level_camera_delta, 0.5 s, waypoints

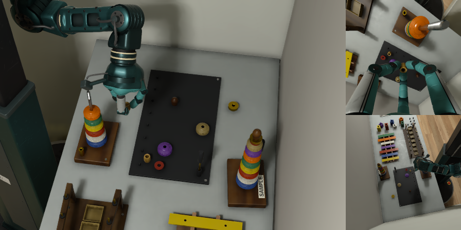R -108 1153 877, 1 100 0, 15 0 99, 13, tips 0 -15 152, 13 7 152, -13 7 152. Base. Camera 1332, 1 81 59, 100 -1 0

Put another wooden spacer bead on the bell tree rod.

R428421501500498501487t500507497i490494495m510494495 B500500500
